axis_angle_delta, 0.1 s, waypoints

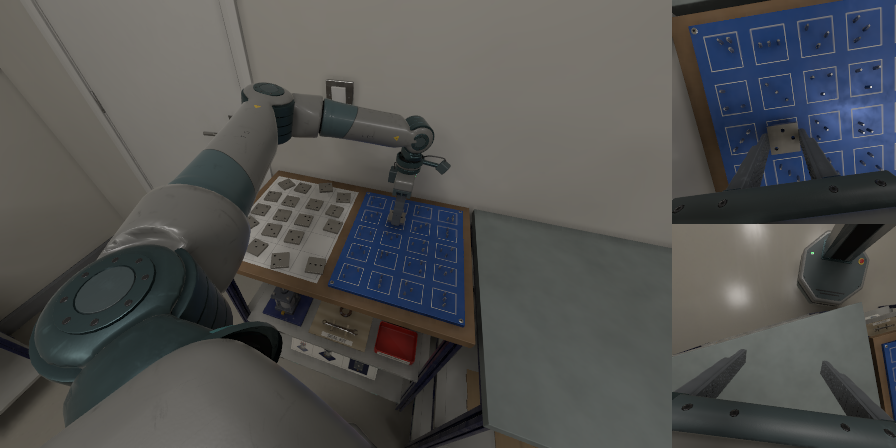R 519 -344 251, 0 0 -100, 0 100 0, 128. L 663 319 44, 0 0 -100, -91 -42 0, 49. Base. Head 44 44. Camera 115 56 574, 51 49 -70, 69 -72 0

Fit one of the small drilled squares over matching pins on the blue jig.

right position: 0.0 0.1 0.0; rotation: -0.08 -1.00 0.00 0.1
left position: 0.1 0.1 -1.6; rotation: -0.02 0.68 -0.73 0.4; gripper: 4.0
base: 0.0 0.0 0.0
head: -0.3 0.0
